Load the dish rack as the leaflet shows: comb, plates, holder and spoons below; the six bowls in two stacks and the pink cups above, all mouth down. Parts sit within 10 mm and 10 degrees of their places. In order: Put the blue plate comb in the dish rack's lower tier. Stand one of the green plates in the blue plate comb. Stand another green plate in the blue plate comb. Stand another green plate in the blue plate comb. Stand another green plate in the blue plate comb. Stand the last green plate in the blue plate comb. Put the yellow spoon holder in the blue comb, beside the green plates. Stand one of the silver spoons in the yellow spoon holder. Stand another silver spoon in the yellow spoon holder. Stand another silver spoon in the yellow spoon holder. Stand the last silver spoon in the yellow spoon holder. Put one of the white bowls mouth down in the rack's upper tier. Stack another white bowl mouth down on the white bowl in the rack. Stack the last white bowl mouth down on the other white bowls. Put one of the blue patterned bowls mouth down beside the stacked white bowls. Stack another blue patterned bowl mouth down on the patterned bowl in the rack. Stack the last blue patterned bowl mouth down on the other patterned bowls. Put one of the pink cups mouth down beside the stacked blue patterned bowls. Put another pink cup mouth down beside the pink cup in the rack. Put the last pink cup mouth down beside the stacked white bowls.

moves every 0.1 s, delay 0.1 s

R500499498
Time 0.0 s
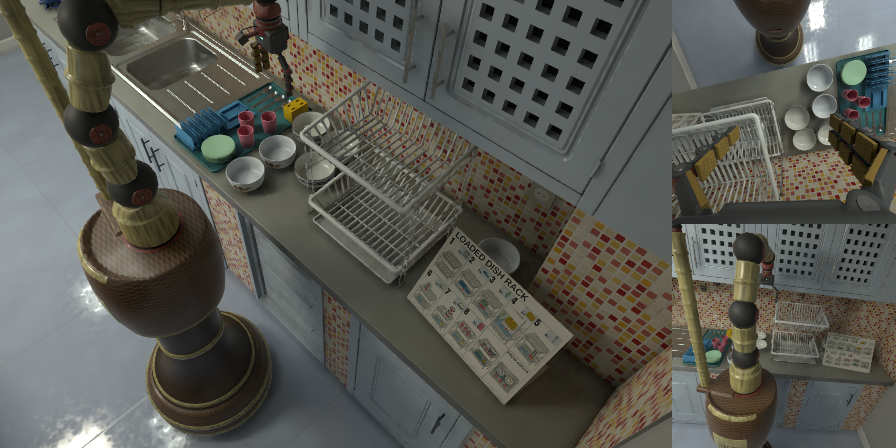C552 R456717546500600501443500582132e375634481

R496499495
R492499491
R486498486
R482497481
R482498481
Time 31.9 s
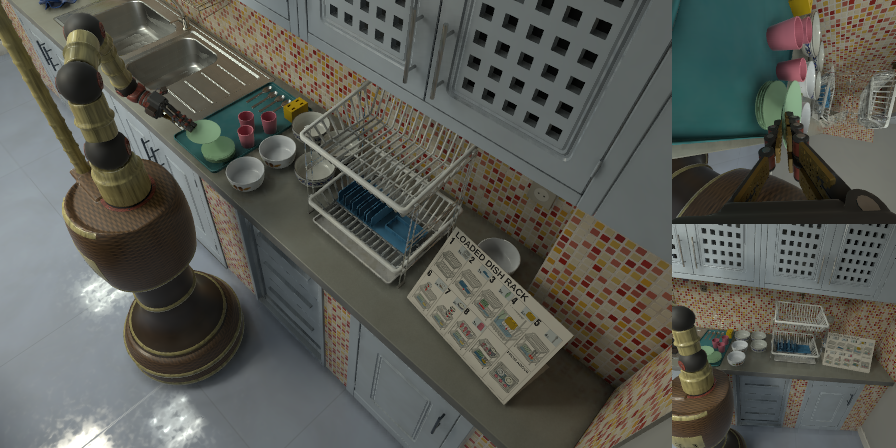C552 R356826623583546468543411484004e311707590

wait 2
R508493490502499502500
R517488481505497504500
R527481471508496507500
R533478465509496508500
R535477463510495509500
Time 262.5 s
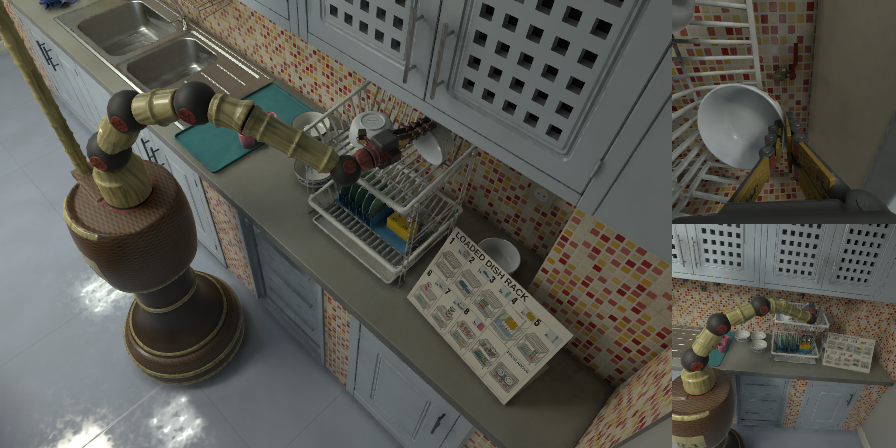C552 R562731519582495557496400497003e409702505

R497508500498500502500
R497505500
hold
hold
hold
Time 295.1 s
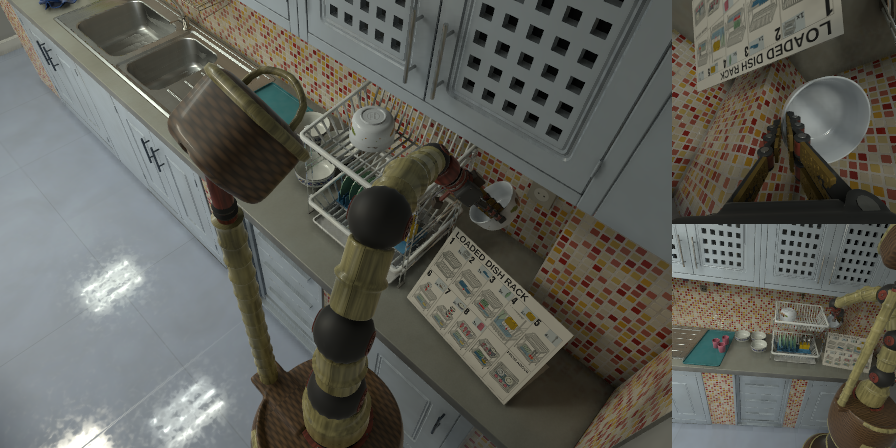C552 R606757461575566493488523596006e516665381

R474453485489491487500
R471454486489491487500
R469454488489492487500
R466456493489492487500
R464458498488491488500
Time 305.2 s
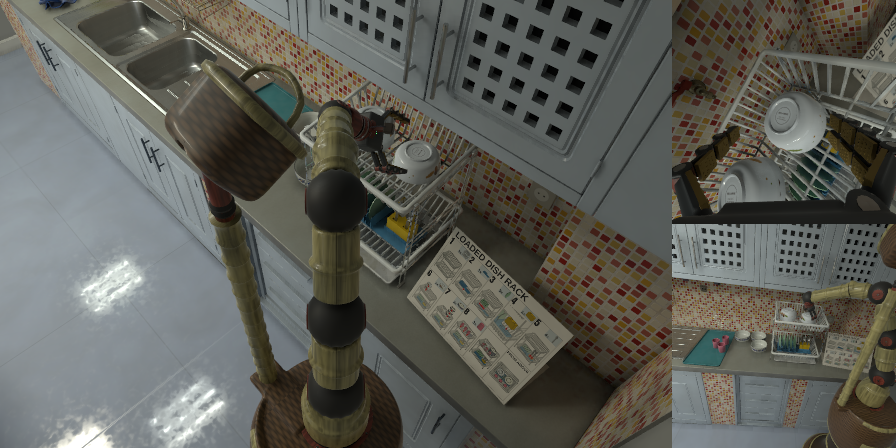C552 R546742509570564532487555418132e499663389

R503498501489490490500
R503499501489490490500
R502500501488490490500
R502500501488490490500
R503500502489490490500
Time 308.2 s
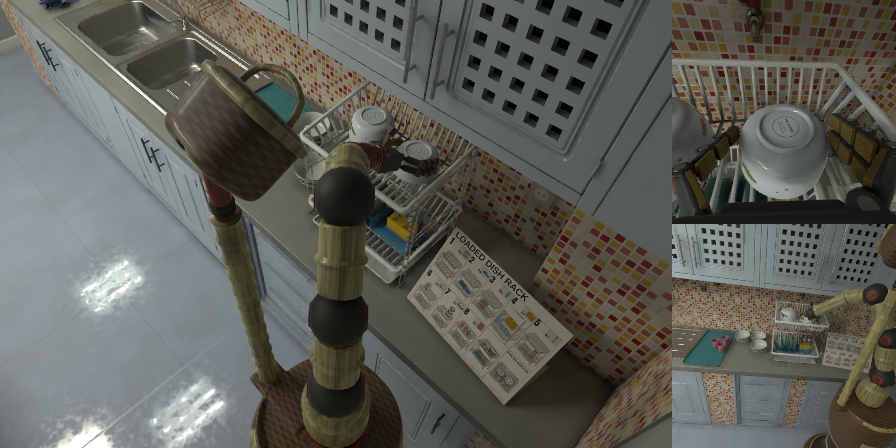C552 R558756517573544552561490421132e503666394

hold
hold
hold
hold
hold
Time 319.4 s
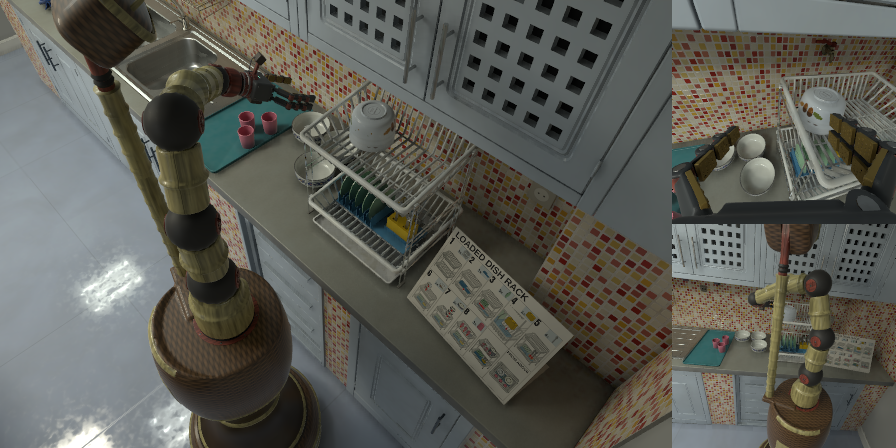C552 R472731557580544541550491414132e421656434

B491546482
B491544483
B491542484
B491539485
B492537486
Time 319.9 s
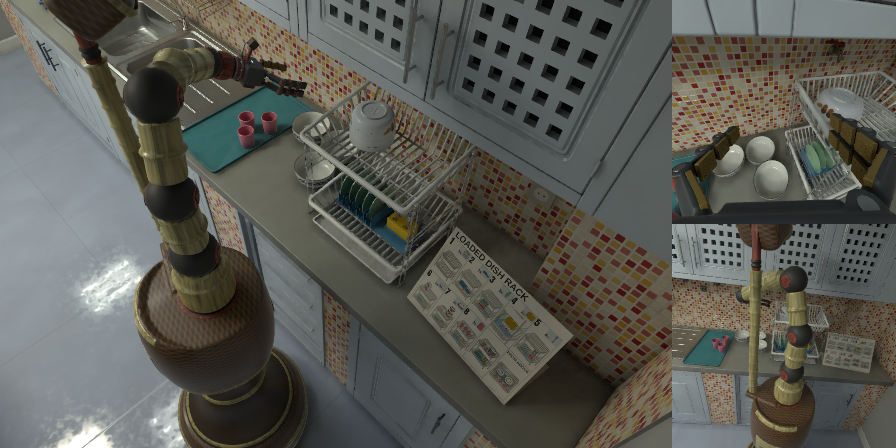C552 R467731572582544536544491411132e407656453

B493534487
B493531488
B494527489
B495524490
B495520492
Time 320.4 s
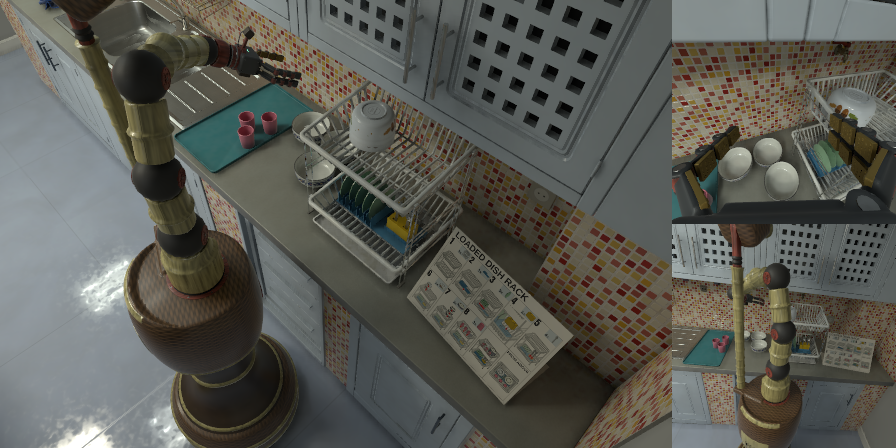C552 R463731583584544532540491409132e398656467

B496517493
B497513495
B498510496
B499506498
hold
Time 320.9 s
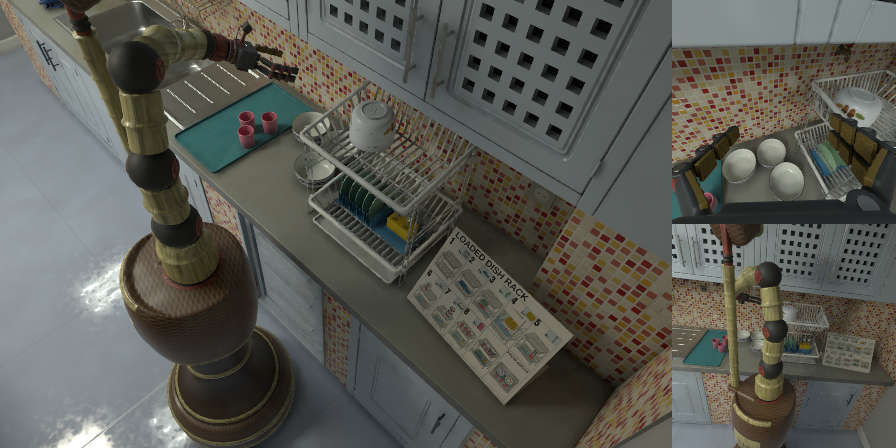C552 R461731589585544530538491408132e394656474

hold
hold
hold
hold
hold
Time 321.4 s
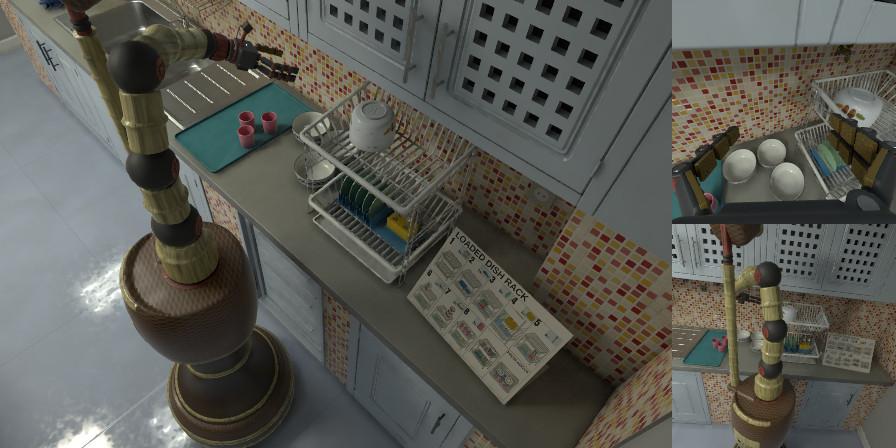C552 R461731589585544530537491408132e394656474

hold
hold
R500500498500500501460
R501509500500502504460
R504520502499503507460
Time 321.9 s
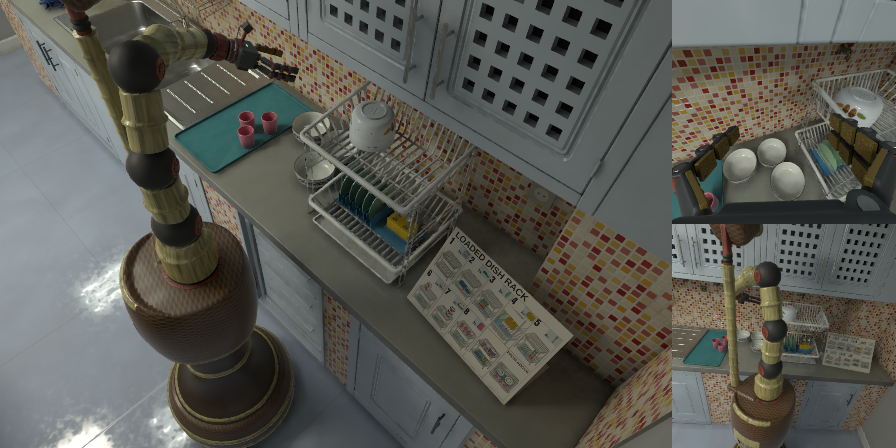C552 R461732590584545530537491408132e394656475

R507533505498505511500
R509542506497506515500
R510547505497506517500
R509546505497506517460
R509544504498507516460
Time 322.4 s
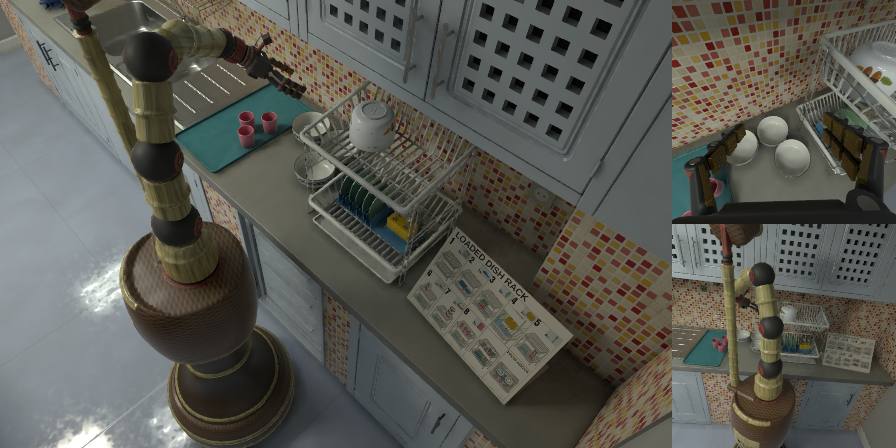C552 R466753593573565519529495405114e398659487

R508545505498507516460
R508546505497506516460
R509546506497506517460
R509545505498506517460
R509545505498507516460
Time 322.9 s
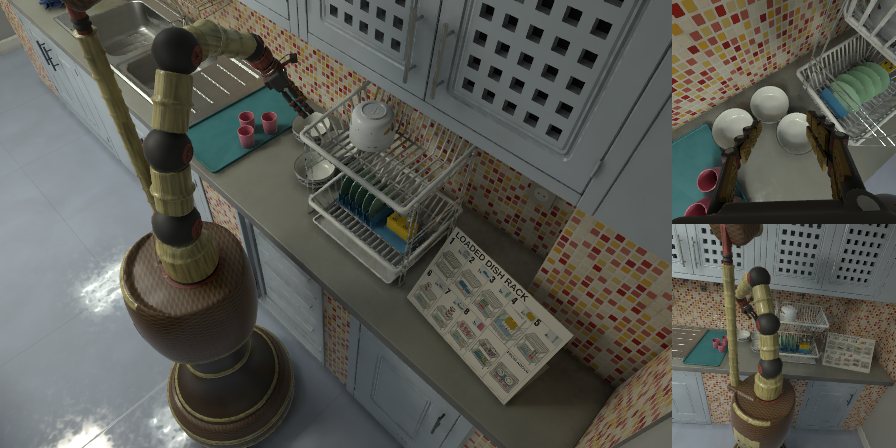C552 R471778597552585507518497402068e407666504

R509545505498507516464
R508545506497506516500
R508545506498506516500
R508545505498507516500
R509545505498507516500
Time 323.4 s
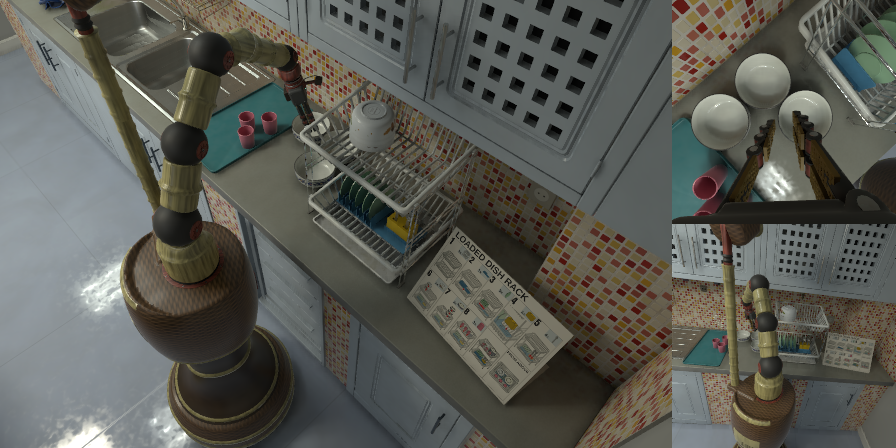C552 R476803601525597497507495400027e421679520

R509543506498506516500
R507536505499505513500
R505526503499504510500
R501512500500502505500
hold
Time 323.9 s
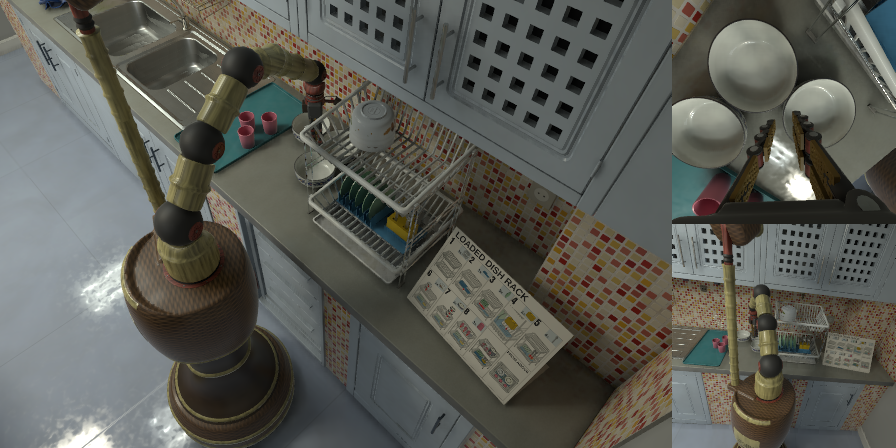C552 R481823605500600492499492400027e435696532

R498497498
hold
R500499499500500500500
hold
R499501498
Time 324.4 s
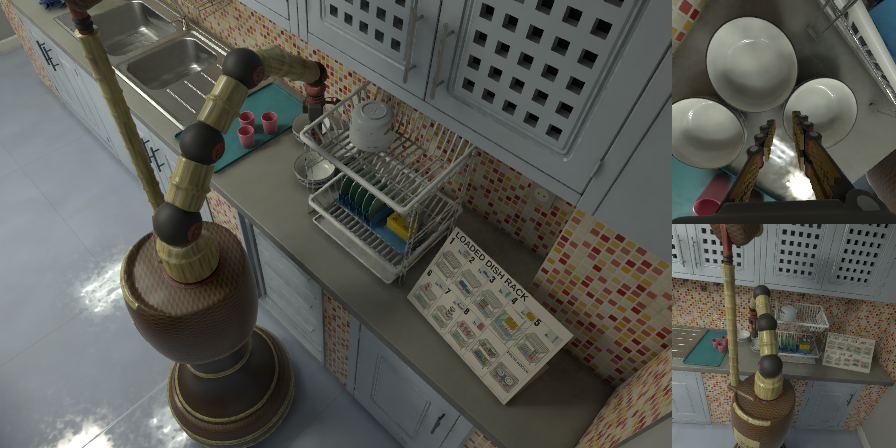C552 R480823605500600492499492400027e436697533

R497506497
R495513497
R494518498
R495520498
R497518497
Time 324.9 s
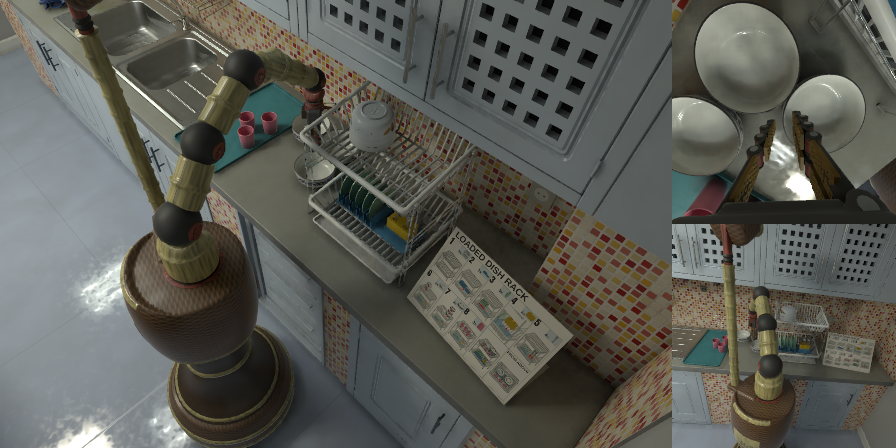C552 R479830604500600492499492400027e437700534

R498516497
R499515497
R500511498
R500504498
hold
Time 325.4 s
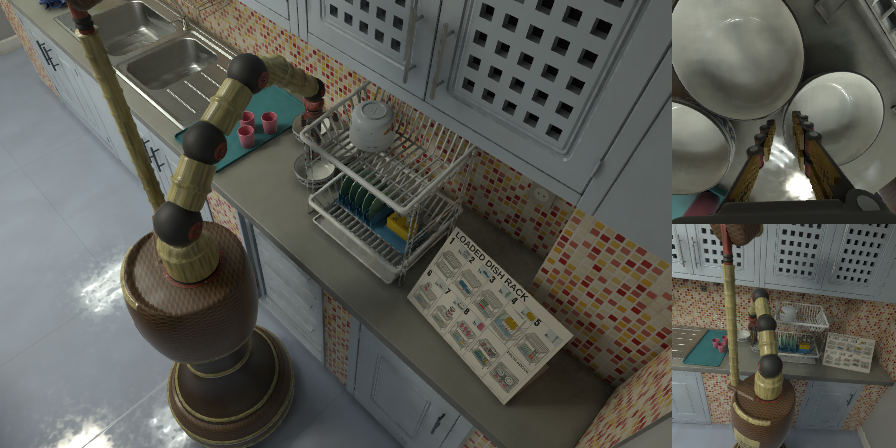C552 R478838604500600492499492400027e438704537

R499498498500500500472
hold
hold
hold
hold
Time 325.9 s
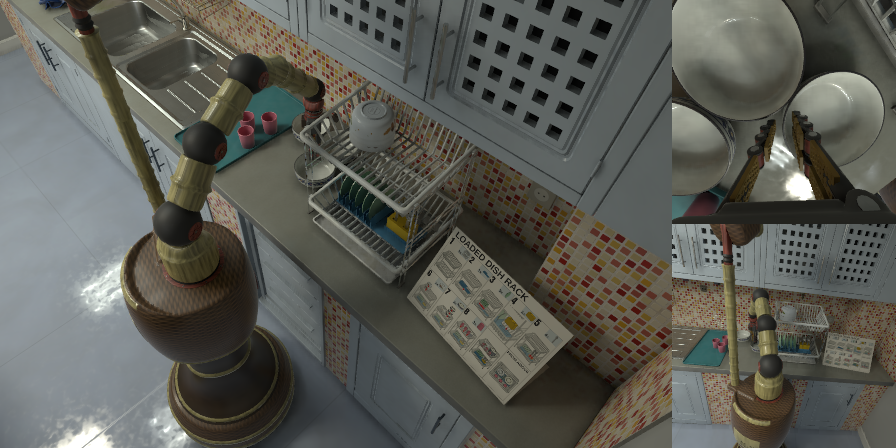C552 R478838604500600492499492400024e438704537

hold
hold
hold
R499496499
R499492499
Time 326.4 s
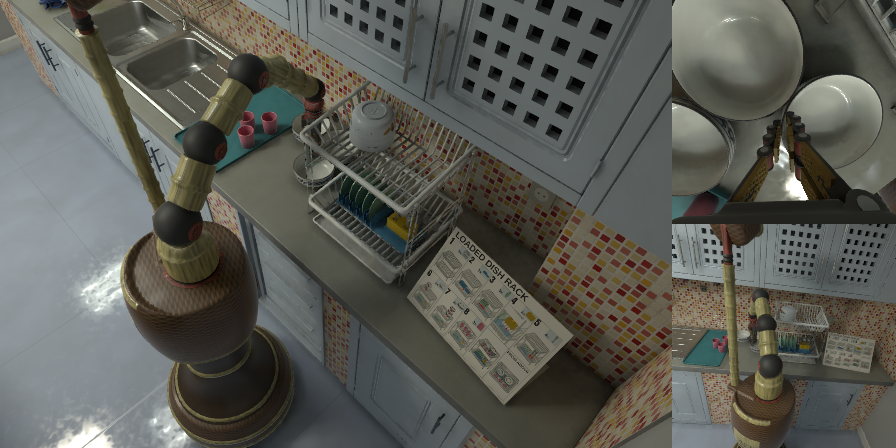C552 R478839604500600492499492400007e438704537

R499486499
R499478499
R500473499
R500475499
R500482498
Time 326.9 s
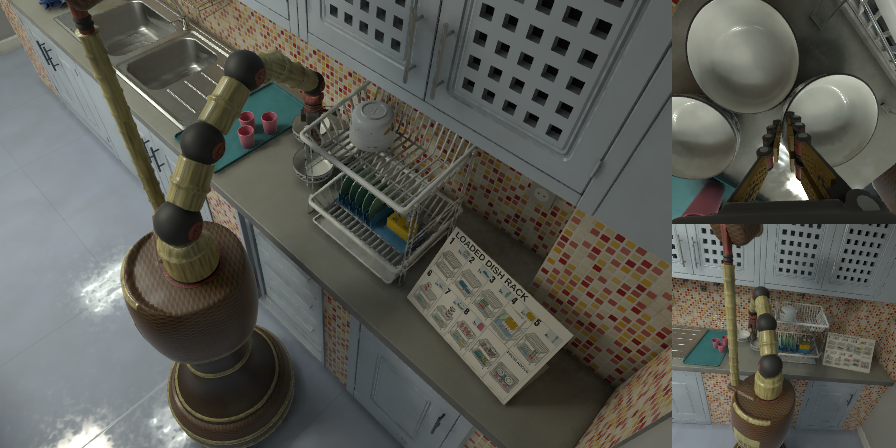C552 R478830604500600493499493400010e436700534

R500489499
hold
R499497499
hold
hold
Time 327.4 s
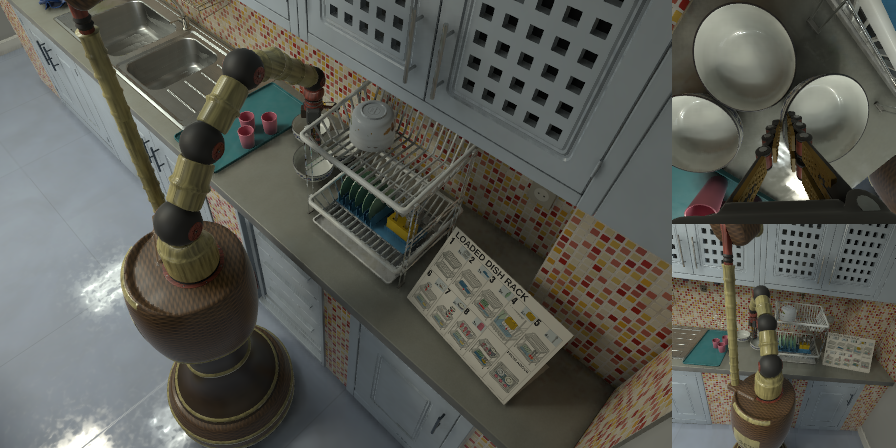C552 R478827604500600493499493400008e436698533

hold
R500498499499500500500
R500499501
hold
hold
